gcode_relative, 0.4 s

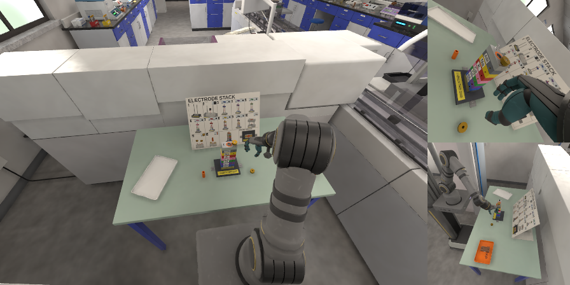R 469 -97 160, 0 0 -100, 83 56 0, 34, tips 12 17 104, 20 62 105, 6 63 105. Base. Head -8 48. Camera 17 148 763, 66 -9 -74, -14 -99 0

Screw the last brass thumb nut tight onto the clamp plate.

G91 G1 X-7.6 Y-16.3 Z-85.0 A0.0 B0.0 C0.0 S33.7
